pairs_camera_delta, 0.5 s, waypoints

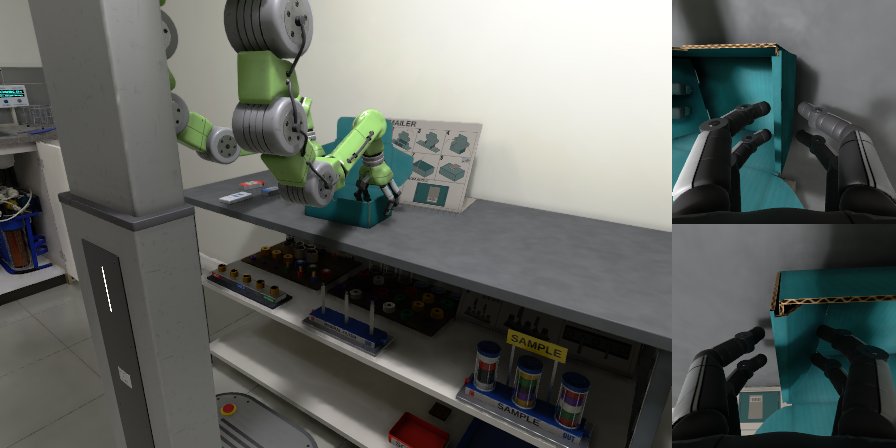R 130 -50 1244, 18 81 56, -83 -18 52, 56, tips 18 -28 147, 18 44 146, -18 41 146, -18 -29 147. L -58 -115 1356, 22 96 19, -80 6 59, 30, tips 19 23 147, 18 -23 147, -18 -23 147, -18 23 147. Base. Camera 421, 0 -94 -34

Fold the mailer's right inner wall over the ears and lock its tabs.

R: position x=+2 y=+4 z=-5 rotation rx=+12.4 ry=+2.8 rz=-7.7 grip=-10 thumb thumb_x=+0 thumb_y=+10 thumb_z=+0 index index_x=+0 index_y=-1 index_z=+0 middle middle_x=+0 middle_y=+0 middle_z=+0 ring ring_x=+0 ring_y=+9 ring_z=+0 | L: position x=+0 y=+0 z=+0 grip=+1 thumb thumb_x=+0 thumb_y=+0 thumb_z=-1 index index_x=+0 index_y=+0 index_z=+0 middle middle_x=+0 middle_y=+0 middle_z=+0 ring ring_x=+0 ring_y=+0 ring_z=+0 | base forward=+0 left=+0 turn_left=+0.0
